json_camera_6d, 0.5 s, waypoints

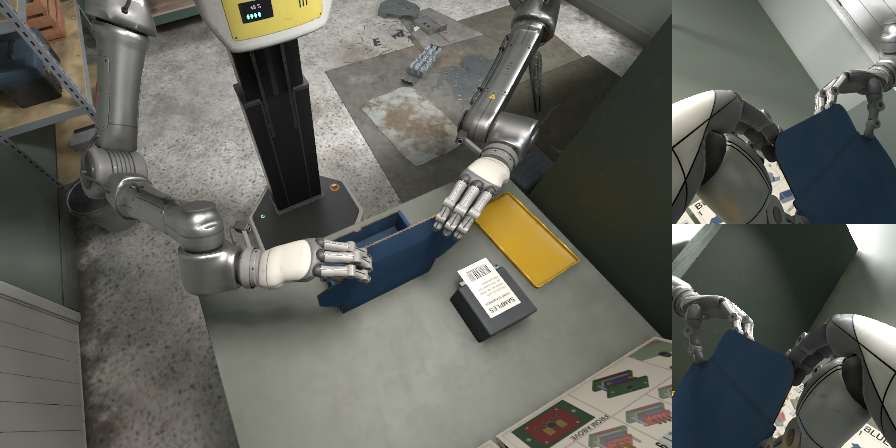R 22 77 571, 80 31 52, 60 -37 -71, 63, tips 12 11 134, 24 90 135, 7 90 135, -12 90 131. L 200 1 610, -45 86 25, 38 -6 92, 63, tips 12 -11 134, 25 -90 136, 6 -90 135, -11 -90 131. Base. Camera 766, -3 -51 -86
{"right": {"position": [0.022, 0.077, 0.571], "rotation": [0.025, -0.877, 0.480, 0.601, -0.370, -0.708], "gripper": 0.063, "thumb": [0.012, 0.011, 0.134], "index": [0.024, 0.090, 0.135], "middle": [0.007, 0.090, 0.135], "ring": [-0.012, 0.090, 0.131]}, "left": {"position": [0.200, 0.001, 0.610], "rotation": [-0.805, -0.513, 0.299, 0.382, -0.062, 0.922], "gripper": 0.063, "thumb": [0.012, -0.011, 0.134], "index": [0.025, -0.090, 0.136], "middle": [0.006, -0.090, 0.135], "ring": [-0.011, -0.090, 0.131]}, "base": [0.000, 0.000, 0.000]}

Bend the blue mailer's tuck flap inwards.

{"right": {"position": [0.013, 0.055, 0.587], "rotation": [-0.228, -0.716, 0.660, 0.553, -0.653, -0.518], "gripper": 0.060, "thumb": [0.013, 0.013, 0.134], "index": [0.025, 0.090, 0.135], "middle": [0.007, 0.090, 0.135], "ring": [-0.011, 0.090, 0.131]}, "left": {"position": [0.185, -0.018, 0.625], "rotation": [-0.591, -0.561, 0.580, 0.622, 0.141, 0.770], "gripper": 0.061, "thumb": [0.012, -0.013, 0.135], "index": [0.024, -0.089, 0.136], "middle": [0.006, -0.090, 0.135], "ring": [-0.011, -0.090, 0.131]}, "base": [0.000, 0.000, 0.000]}
